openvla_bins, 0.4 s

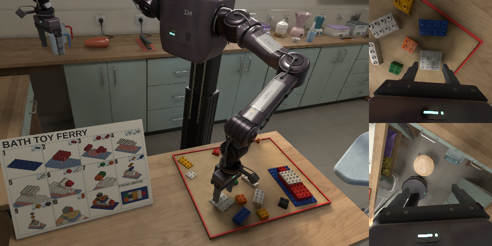R -543 -310 1090, -8 81 57, -79 -40 46, 110. L 134 248 931, -8 81 58, -72 35 -60, 63. Base. Camera 779, 8 -81 -57

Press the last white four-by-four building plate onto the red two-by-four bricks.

128 128 128 128 128 128 255 128 141 136 128 128 128 146 128 128 128
